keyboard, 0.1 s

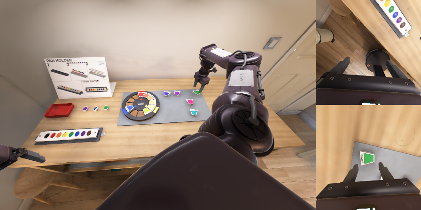R 313 553 631, 0 100 0, 38 0 -93, 61. L -448 401 46, 0 100 0, 72 0 69, 110. Base. Head -44 50. Camera 629, 0 77 64, 100 0 0

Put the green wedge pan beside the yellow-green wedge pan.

R> d3 f4 w2
